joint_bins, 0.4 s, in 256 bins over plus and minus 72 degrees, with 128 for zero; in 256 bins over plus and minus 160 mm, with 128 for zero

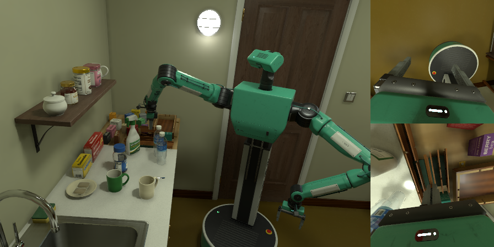R joints 121 33 109 110 74 49 -68, 179 -705 1025, 0 0 -100, -90 -43 0, 3. L joints 53 60 -116 119 -144 55 -98, 290 300 739, 0 0 -100, 0 -100 0, 110. Torso joints 750. Base. Camera 1565 222 1804, -83 -39 -41, -45 89 6

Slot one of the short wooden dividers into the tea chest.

134 142 113 127 127 132 111 0 128 128 128 128 128 128 128 255 128 128 128 128
